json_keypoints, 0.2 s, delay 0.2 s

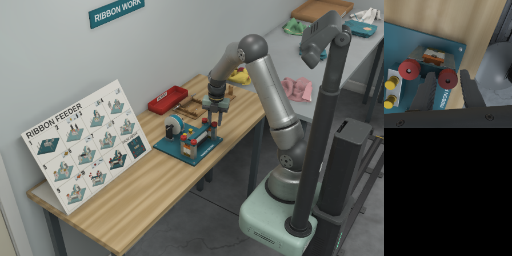R 475 -183 108, 0 1 -100, -93 -36 0, 32. Base. Camera -327 1136 1174, 47 -67 -58, -81 -58 1
{"arm": {"points": [475.4, -184.0, 227.8, 499.9, -173.4, 107.9, 451.1, -192.2, 107.7]}, "base": [0.0, 0.0, 0.000]}

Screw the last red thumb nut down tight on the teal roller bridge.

{"arm": {"points": [475.2, -183.4, 227.8, 482.0, -157.0, 108.2, 468.1, -206.9, 107.6]}}
